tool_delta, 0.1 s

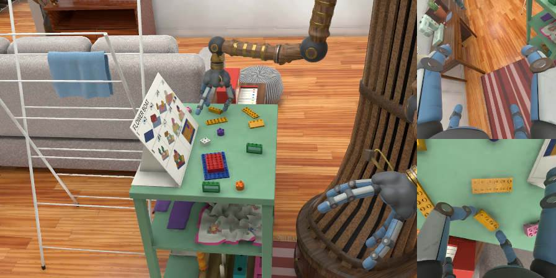R -38 1074 1820, -8 99 -12, -82 0 57, 73, tips 0 -46 179, 146 0 158, 0 46 179, -146 0 157. L 287 827 789, -75 65 -7, -16 -8 98, 195, tips 0 110 179, 110 0 179, 0 -110 179, -110 0 179. Base. Camera 1869, -4 57 82, 100 7 0

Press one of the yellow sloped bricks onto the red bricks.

R498501511500500500501t500500500i500500500m500501500r500500500 L500500500 B500500500
